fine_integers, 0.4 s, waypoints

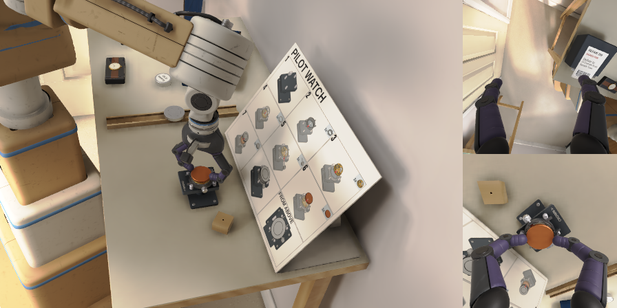R 249 -401 920, 1 0 -100, -47 88 0, 39, tips 0 -28 130, 0 27 130. L 445 449 1084, 0 0 -100, 0 -100 0, 126, tips 0 75 146, 0 -74 147. Base. Camera -158 -962 1693, 46 53 -71, 80 -59 8
24863,-40119,92041,-7678,30400,14,3854,0,-2785,13006,0,2729,13030,44467,44851,108368,31414,-7,-30,12610,0,7458,14601,0,-7410,14652,0,0,0

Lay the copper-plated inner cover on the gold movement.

24862,-40092,91429,-7679,30399,19,2377,0,-2241,12793,0,1917,12747,44481,44868,108356,31412,-5,-15,12610,0,7458,14600,0,-7410,14652,10,-4,0
